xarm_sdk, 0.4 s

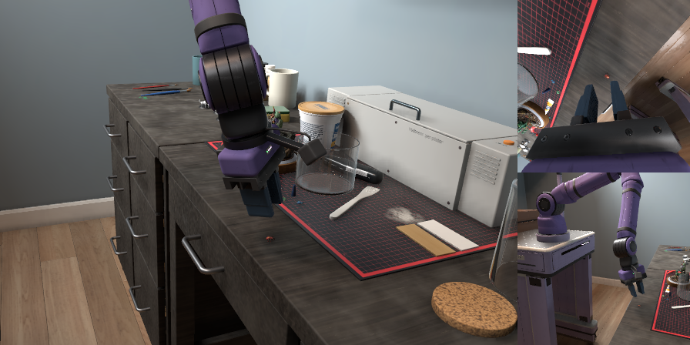R 782 -304 63, 30 1 -95, -74 -63 -24, 24. Camera 482 -889 358, 41 84 -36, 90 -42 5
arm.set_servo_cartesian([782.4, -303.7, 62.5, -166.1, -10.7, -51.9])
arm.set_gripper_position(213)

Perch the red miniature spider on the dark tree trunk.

arm.set_servo_cartesian([782.3, -303.6, 56.0, -177.2, -5.7, -20.8])
